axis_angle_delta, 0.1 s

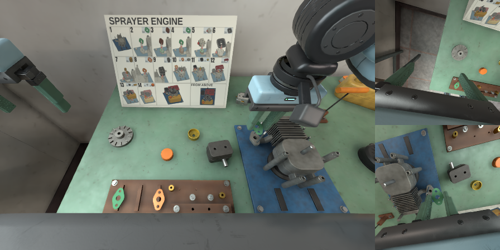R 407 -172 127, 0 1 -100, 0 100 1, 29. L 413 320 186, 0 0 -100, 0 -100 0, 110. Base. Head 0 54. Camera 212 0 398, 58 0 -81, 0 -100 0

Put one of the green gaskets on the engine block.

right position: 1.1 -2.5 -0.7; rotation: -1.00 -0.06 0.07 0.6; gripper: 2.6
left position: 0.0 0.0 0.0; rotation: 0.75 0.63 -0.20 0.1
base: 0.0 0.0 0.0
